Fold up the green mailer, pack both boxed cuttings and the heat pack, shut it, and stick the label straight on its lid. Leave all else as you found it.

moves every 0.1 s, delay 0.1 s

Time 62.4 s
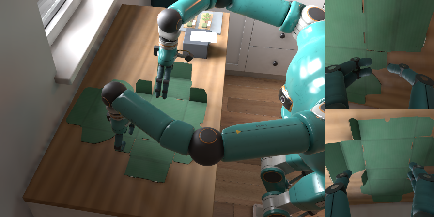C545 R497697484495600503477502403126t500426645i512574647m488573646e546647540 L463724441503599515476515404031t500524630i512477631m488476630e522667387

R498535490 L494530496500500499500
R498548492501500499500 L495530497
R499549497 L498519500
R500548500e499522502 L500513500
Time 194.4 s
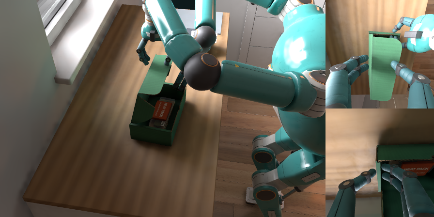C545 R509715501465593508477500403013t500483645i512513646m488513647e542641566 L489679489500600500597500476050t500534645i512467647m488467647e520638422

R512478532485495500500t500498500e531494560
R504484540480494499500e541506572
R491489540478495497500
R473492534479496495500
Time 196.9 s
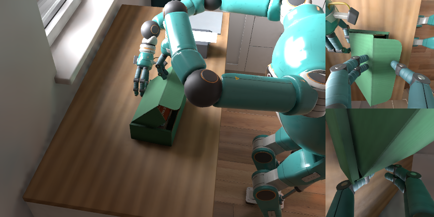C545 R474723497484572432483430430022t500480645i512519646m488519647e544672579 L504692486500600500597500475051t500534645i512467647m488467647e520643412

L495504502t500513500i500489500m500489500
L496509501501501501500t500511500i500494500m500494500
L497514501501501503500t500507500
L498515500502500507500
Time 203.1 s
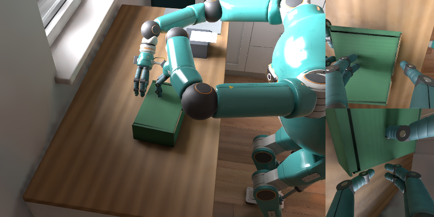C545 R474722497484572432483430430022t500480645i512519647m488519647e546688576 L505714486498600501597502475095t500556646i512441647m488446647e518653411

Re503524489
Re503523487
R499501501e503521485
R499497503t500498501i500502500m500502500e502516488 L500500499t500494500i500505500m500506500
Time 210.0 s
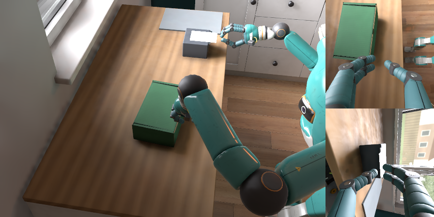C545 R559717576404522516479402504009t500488643i512514645m488514645e674737534 L514698440501590544597510479020t500519645i512482646m488482647e546655347

R486503503
R486501503i500502501m500502501e483506503
R487500503e484505502
R492500502e491503501
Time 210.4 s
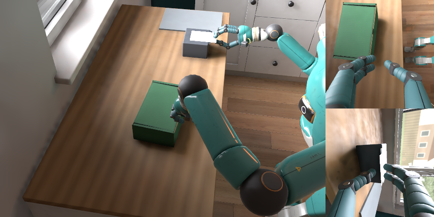C545 R553718578404521516479402503017t500482645i512516646m488517646e668740535 L514698440501590544597510479020t500519645i512482646m488482647e546655347

Re498501501
R500500500
hold
R500500500500500501500
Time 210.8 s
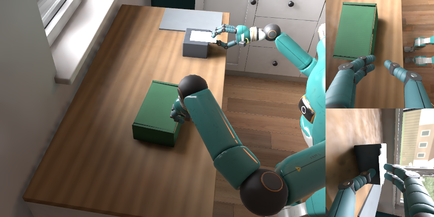C545 R552718578404521516479402503018t500482645i512517647m488517646e666740535 L514698440501590544597510479020t500519645i512482646m488482647e546655347

R500500500
Rt500504500i500495500m500495500
hold
Rt500504500i500495500m500495500
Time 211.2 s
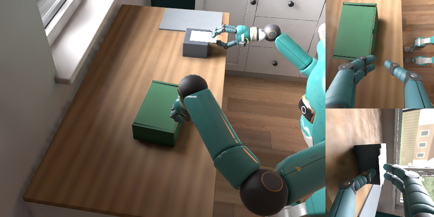C545 R552718578403520516480402503012t500485645i512514647m488514647e666740535 L514698440501590544597510479020t500519645i512482646m488482647e546655347

Rt500504500i500495500m500495500
Rt500504500i500495500m500495500
Rt500504500i500495500m500495500
Rt500504500i500499500m500499500
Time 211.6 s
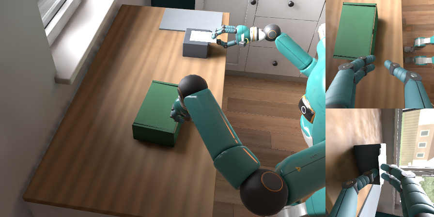C545 R552718578403520516480402503004t500489645i512510647m488510647e666740535 L514698440501590544597510479020t500519645i512482646m488482647e546655347

Rt500504500
Rt500504500m500501499
Rt500501499i500495498m500496498
Rt500504497i500493497m500493497
Rt500506496i500491496m500491497
Ri500492497
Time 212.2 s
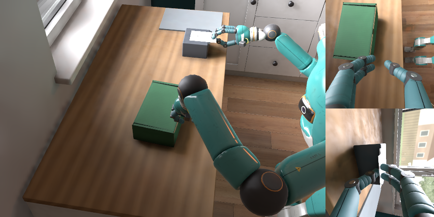C545 R552717578403520516480402503000t500493645i512508647m488508646e666740535 L513698440501590544597510479020t500519645i512482646m488482647e546655347

R503497499
R506491499
R510486498500500499500m500494498
R513482497499500498500
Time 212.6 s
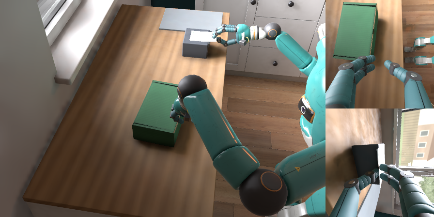C545 R552715578403521516480402503000t500493644i512506646m488506646e666740536 L513698440501590544597509479020t500519645i512482646m488482647e546655347

R514477497499500495500i500495498
R515471497499500490500
R514467494498500488500
R509468490498499488500
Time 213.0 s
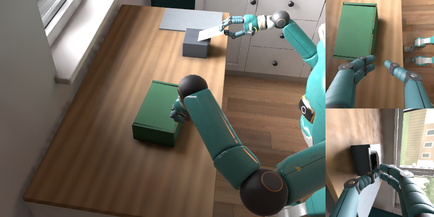C545 R559705576406531516469405505000t500493644i512506646m488507646e669735544 L514698440501590544597510479020t500519645i512482646m488482647e546655347

R498475485499496490500e485476538
R486483478499493493500
R476489473500491496500
R471492470500490496500
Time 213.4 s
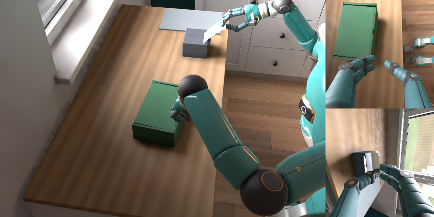C545 R556695567410544507456410503000t500493644i512506646m488507646e660723562 L514698440501590544597510479020t500519645i512482646m488482647e546655347

R470494470500490496500
R469494470500491497500
R469494469501491497500e463485516
R470494469501490496500e461484514
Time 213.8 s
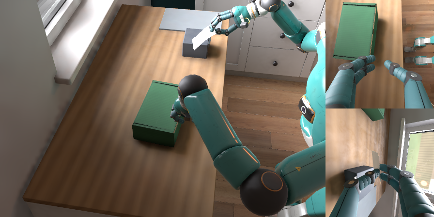C545 R544693555412548497452412497000t500493644i512506646m488507646e649718569 L514698440501590543597510479020t500519645i512482646m488482647e546655347

R469494469500490496500
R470494470500490496500
R470494470500491497500
R469493469500491497500
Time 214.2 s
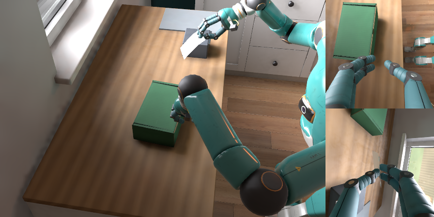C545 R531690541417554485447416488000t500493644i512506646m488507646e632710575 L514698440501590543597510479020t500519645i512482646m488482647e546655347

R469493469500490496500
R470494469500490496500e456487494
R470495469501490497500
R471495467501490497500
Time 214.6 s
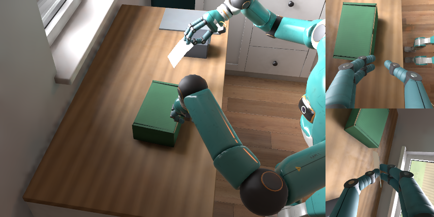C545 R518688527423559474445419480000t500493644i512506646m488507646e613702575 L514698440501590543597510479020t500519645i512482646m488482647e546655347

R474496467500488497500 L495500502
R477500466499483499500 L486500504
R479503464499477500500 L478500507
R482505462499474501500 L474500509
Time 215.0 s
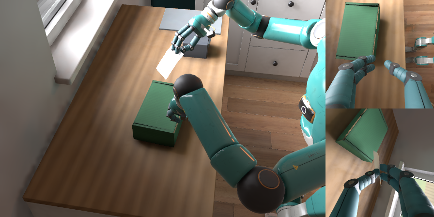C545 R506688510435561455449421466000t500493644i512506646m488507646e594699567 L508698442501590543597509478020t500519645i512482646m488482647e543656350

R484506461499473501500 L472500509
R484507461499474501500 L471500509
R484506461499474501500 L471500510
R484506461499473501500 L472500510
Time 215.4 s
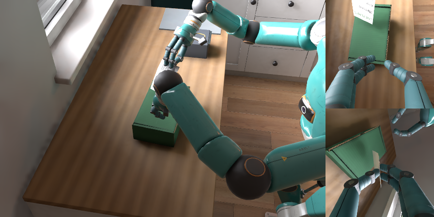C545 R501690494454560435465420451000t500493644i512506646m488507646e585699559 L497698445501590543597509478020t500519645i512482646m488482647e540657357

R486506465499476501500 L474500509500501501500
R489505472499481501500 L477500507e495498519
R493503482500488501500 L485500505
R497501492500495501500 L494499502
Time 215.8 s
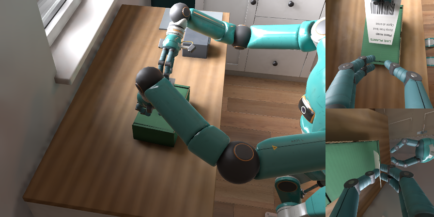C545 R496692480478559422483419444000t500493644i512506646m488507646e572696546 L487698449501590543597509477020t500519645i512482646m488482647e536657367

hold
hold
hold
hold
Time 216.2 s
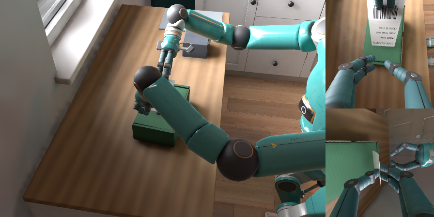C545 R495692479479559422485419443000t500493644i512506646m488507646e570695544 L486698449501590543597510477020t500519645i512482646m488482647e536657369

R500500501
Rm500494497
R500500501
hold
hold
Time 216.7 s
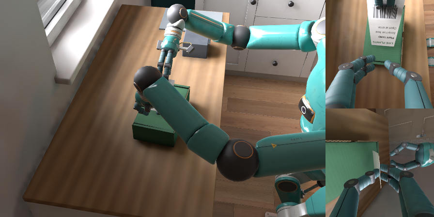C545 R495692479479559422485419443000t500493644i512506646m488506646e570695544 L486698449501590543597510478020t500519645i512482646m488482647e536657369

hold
R500508502
R501516504
R502520506500501500500
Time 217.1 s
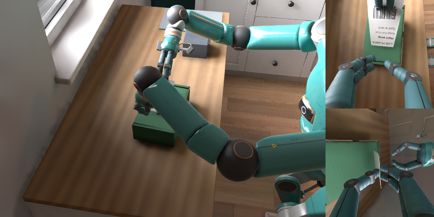C545 R495696480479559422485419443000t500493644i512506646m488506645e571697544 L486698449501590543597510478020t500519645i512482646m488482647e536657369

R502519508
R502518510
R503517510
R503517509
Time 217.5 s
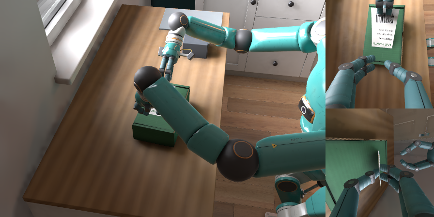C545 R497704484478559422484419444000t500493644i512506646m488506645e575701546 L486698449501590543597510478020t500519645i512482646m488482647e536657369

R502516508
R501510505
hold
hold
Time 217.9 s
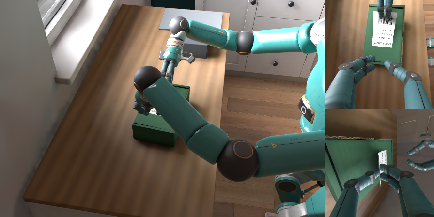C545 R497708486478559422484419444000t500493644i512506646m488506645e577704547 L486698449501590543597510478020t500519645i512482646m488482647e536657369

hold
Rt500503499i500498499m500497499 L502504509505500498500
Rt500501500i500499500m500499500 L505509520510500497500
Rt500498500i500502500m500502500 L508514529515500496500
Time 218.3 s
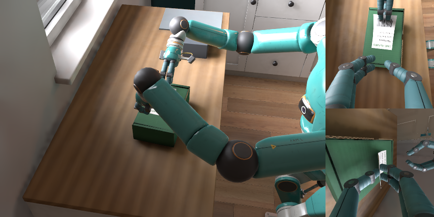C545 R497708486478559422484419444000t500492645i512507646m488506646e577704547 L487700453503587549597509478020t500519645i512482646m488482647e536660369

Rt500497500i500503500m500503500 L510516536519500495500
Rt500496500i500504500m500504500 L511517537519500494500
Rt500491500i500509500m500508500 L510515533517500495500
Rt500481500i500517500m500516500 L507513526512500497500e501519505
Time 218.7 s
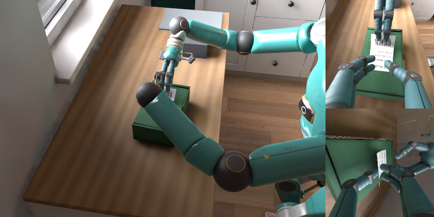C545 R497708486478559422484419443004t500489645i512510646m488510646e577704547 L491706467509572568598507480020t500519645i512482646m488482647e535670370

Rt500479500m500515501 L505512520
Rt500482500 L504511516
L504513514
Rt500495500 L503512509501499500500
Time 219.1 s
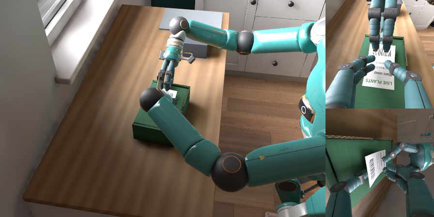C545 R497708486478559422484419444042t500466645i512525646m488525647e577703547 L494712476510567574598507481020t500519645i512482646m488482647e535676374

Rt500498500 L502510505
Rt500500501 L501506502500500500500
Rt500502500
Rt500503500
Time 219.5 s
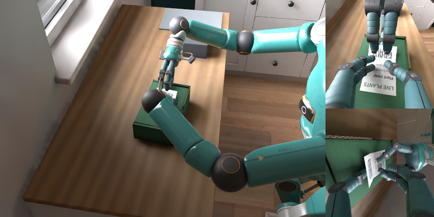C545 R497708486478559422484419443043t500465645i512526646m488525647e577703547 L494713478509566575598508481020t500519645i512482646m488482646e535678375

Rt500504500
Rt500504500 L501505500
Rt500504501
Rt500504501
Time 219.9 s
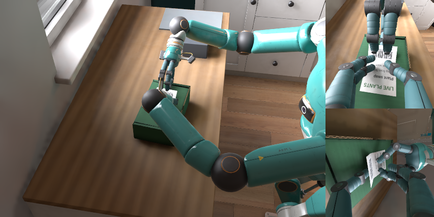C545 R497708486478559422484419443039t500470645i512526646m488525647e577703547 L494713478509566575598508481020t500519645i512482646m488483646e535678375

Lm500498502
hold
hold
R499498498
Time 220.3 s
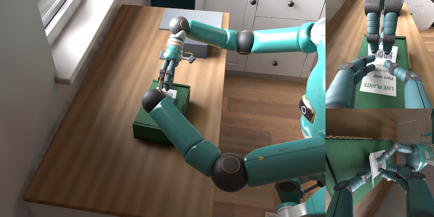C545 R497708486478559422484419443035t500473646i512526646m488525647e577703547 L494713478509566575598508481020t500519645i512482646m488483646e535678375

R498495497
R498492495
R498491495t500500499 Lm500497502
R498489495
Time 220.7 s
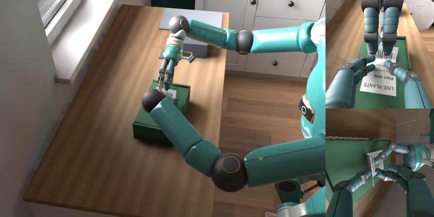C545 R497706484478559422484419443037t500471646i512526646m488525647e576702547 L494713478509566575598508481020t500519645i512482646m488483646e535678375

R498488495
R498487496
R499486498t500506498
R503482505500502500500t500507498 Lm500496502
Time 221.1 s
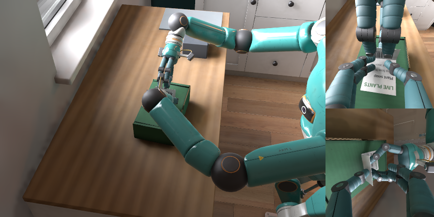C545 R496702482478559422484419443041t500467646i512526646m488525647e574700545 L494712478509566575598508481020t500519645i512482646m488483646e535678375

R508478516500505500500t500509498
R516482531500510500500t500510498
R522489541500514500500t500505499 Lm500498500
R523493545500515499500t500499501
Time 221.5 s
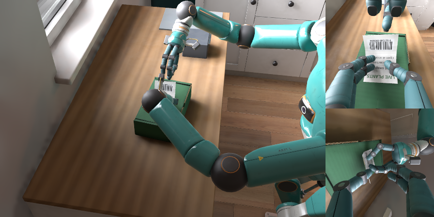C545 R502693494467558426477419446033t500476644i512526646m488525647e581700555 L494713478509566575598508481021t500519645i512482646m488481647e535678375

R523493545500515499500 Lm500499500
R523494543500514500500t500498501
R521494540500513500500
R516495532500511499500
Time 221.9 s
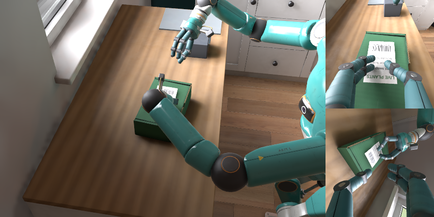C545 R511690513452558435466419453035t500473646i512526646m488525647e597701568 L494713478509566575598508481021t500519645i512482646m488481647e535678375

R511496522500508499500 Lm500500501
R505498511500504500500
hold
R499501500
